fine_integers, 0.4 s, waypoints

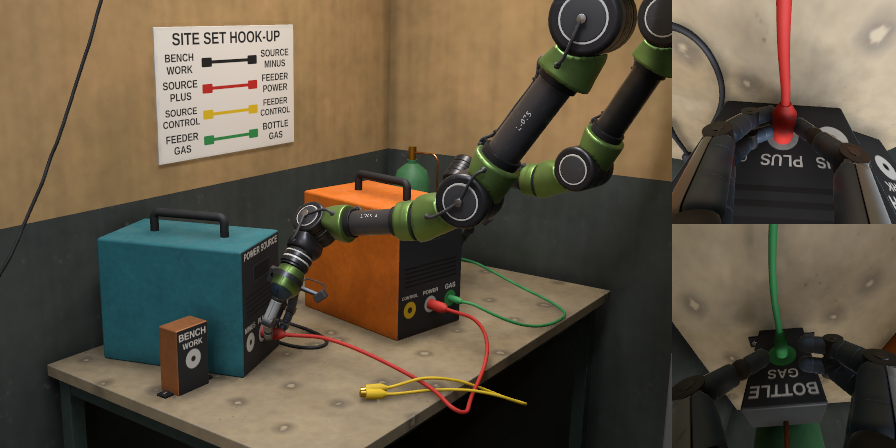R 652 -355 87, 21 3 -98, -2 100 3, 27, tips 0 -23 130, 12 22 130, -12 22 130. L 661 369 70, 30 8 -95, -29 96 -1, 17, tips 0 17 144, 12 -16 147, -12 -17 145. Base. Camera -479 1659 712, 59 -77 -24, -80 -60 0
65211,-35505,8700,-278,29307,416,2722,0,-2253,12973,1151,2178,13026,-1151,2179,13040,66094,36881,7000,-4156,27980,576,1669,0,1731,14386,1152,-1628,14676,-1152,-1667,14549,0,0,0

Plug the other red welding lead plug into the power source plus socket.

65165,-35608,8665,-206,29285,393,2737,0,-2241,12900,1152,2189,13017,-1151,2260,13075,67292,37288,7200,-4264,27976,537,209,0,-978,13021,1151,858,13490,-1151,632,13500,32,-17,0
